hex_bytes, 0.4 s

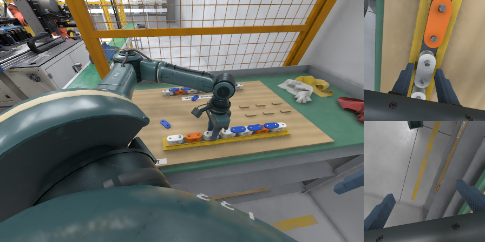R 366 282 49, 0 100 0, -64 0 77, 110. L 124 401 347, -1 100 0, -15 0 99, 38. Base. Head 50 44. Camera 460, 0 70 72, 100 0 0

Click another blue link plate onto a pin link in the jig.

800800800800800800000A729A365D7F280CAEEA72800800800800800
